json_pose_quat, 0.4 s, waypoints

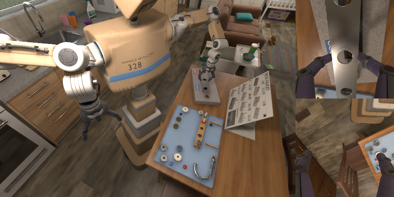R 296 -336 1163, 0 0 -100, 0 100 0, 126, tips 0 -74 146, 0 74 147. L 167 528 869, 0 0 -100, 71 71 0, 46, tips 0 32 145, 0 -30 146. Base. Camera 633 -340 1663, -55 36 -76, 57 82 -2
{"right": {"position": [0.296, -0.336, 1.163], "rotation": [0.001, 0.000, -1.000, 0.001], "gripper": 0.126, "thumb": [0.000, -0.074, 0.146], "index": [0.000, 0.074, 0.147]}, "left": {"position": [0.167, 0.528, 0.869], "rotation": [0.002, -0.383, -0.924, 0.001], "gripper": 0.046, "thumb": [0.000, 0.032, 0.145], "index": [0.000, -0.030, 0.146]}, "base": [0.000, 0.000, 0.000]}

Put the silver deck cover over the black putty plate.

{"right": {"position": [0.296, -0.336, 1.164]}, "left": {"position": [0.117, 0.603, 0.863], "rotation": [0.000, -0.356, -0.934, 0.001], "gripper": 0.031, "thumb": [0.000, 0.014, 0.141], "index": [0.000, -0.004, 0.138]}}
